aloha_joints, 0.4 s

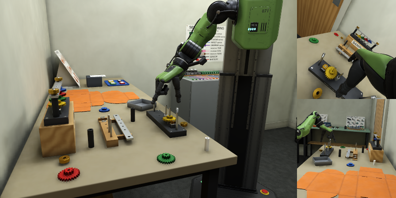R joints -6 34 132 -101 59, 405 -341 103, 5 -5 -100, 68 -73 7, 70, tips 15 -11 123, 15 105 124, 7 44 74, -10 40 66. Torso joints 715. Base. Camera 1201 -190 312, -93 -26 -24, -27 96 0
[-0.103, 0.595, 2.307, -1.758, 1.026, 0.73, 0.015, -0.011, 0.123, 0.015, 0.105, 0.124, 0.007, 0.044, 0.074, -0.010, 0.040, 0.066, 0.715, 0.000, 0.000, 0.000]

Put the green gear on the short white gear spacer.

[-0.030, 0.570, 2.301, -1.819, 0.985, 0.59, 0.015, 0.001, 0.123, 0.015, 0.096, 0.125, 0.007, 0.044, 0.074, -0.010, 0.040, 0.065, 0.715, 0.000, 0.000, 0.000]
